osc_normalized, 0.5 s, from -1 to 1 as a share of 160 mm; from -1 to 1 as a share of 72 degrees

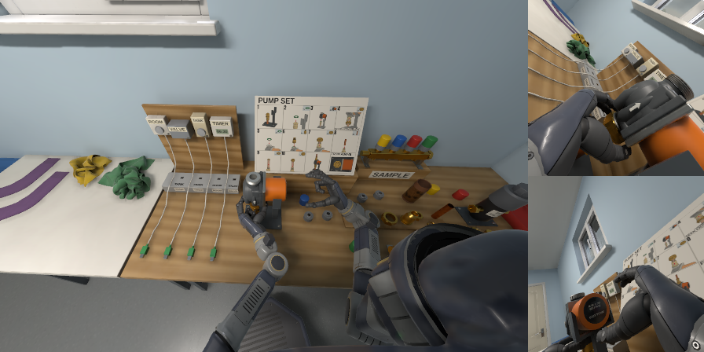R 421 -264 201, 27 96 0, 68 -19 71, 89, tips 15 -5 124, 24 99 125, 6 98 126, -10 40 66, -21 39 59. L 471 -79 138, 89 -45 0, -45 -89 0, 60, tips 15 -9 124, 24 -84 125, 5 -84 126, -10 -43 56, -22 -41 51. Base. Head -14 49. Camera 108 -21 694, 64 -16 -75, -25 -97 0

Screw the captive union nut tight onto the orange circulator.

[0.000, 0.000, 0.000, 0.000, 0.000, 0.000, -0.84, 0.000, 0.000, 0.000, 0.000, 0.000, 0.000, 0.000, 0.000, 0.000, 0.000, 0.000, 0.000, 0.000, 0.000, 0.000, 0.006, 0.006, -0.005, 0.000, 0.002, -0.117, -0.24, 0.000, -0.007, 0.000, 0.000, 0.010, 0.000, 0.006, 0.000, 0.000, 0.001, 0.020, 0.026, -0.003, 0.004, 0.017, 0.000, 0.000, 0.000, 0.000, 0.000]
